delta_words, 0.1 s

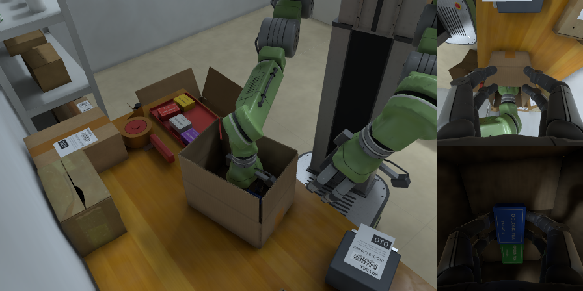R 19 747 581, 0 100 1, -62 1 -78, 45, tips 19 -30 147, 18 30 146, -18 30 146, -18 -30 146. L 177 547 457, -34 91 26, -60 0 -80, 44, tips 19 30 147, 18 -30 146, -18 -30 147, -18 31 146. Base. Camera 1536, -5 69 73, 100 7 0

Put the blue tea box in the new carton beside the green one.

R down 10 near 1 tipnear 1 close 14t500509498i500488497m500489498r500511498 L right 0 open 1t500500500i500500500m500500500r500500500 B500500500
